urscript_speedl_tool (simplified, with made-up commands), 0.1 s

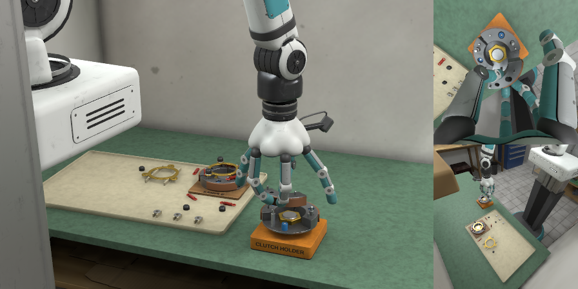R 97 557 1166, -1 100 0, -46 0 -89, 21, tips 0 -19 146, 89 -29 145, 11 15 146, -11 15 146, -89 -29 145. Base. Camera 667, -1 37 93, 100 2 0

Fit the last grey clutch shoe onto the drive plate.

speedl(in_tool([0.010, 0.001, 0.012, 0.05, 0.04, 0.09]), a=5)
rq_move(244)
set_thumb([0.000, 0.000, 0.000])
set_index([0.000, 0.000, 0.000])
set_middle([0.000, 0.000, 0.000])
set_ring([0.000, 0.000, 0.000])
set_little([0.000, 0.000, 0.000])
set_base([0.000, 0.000, 0.00])
